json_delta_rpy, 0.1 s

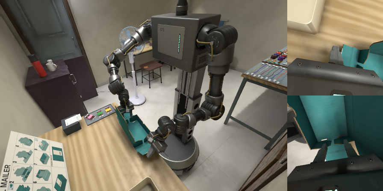R 457 -85 872, 6 4 -100, 100 -4 5, 53. L 500 259 890, 55 -2 -83, -4 -100 1, 0. Base. Camera 690 583 1584, -41 -69 -60, -83 56 -8

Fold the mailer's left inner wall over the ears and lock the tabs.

{"right": {"position": {"x": 0.3, "y": 0.3, "z": -0.1}, "rotation": {"roll": -0.2, "pitch": 0.1, "yaw": 0.0}, "grip": 0.49}, "left": {"position": {"x": -0.1, "y": -10.3, "z": 4.5}}}
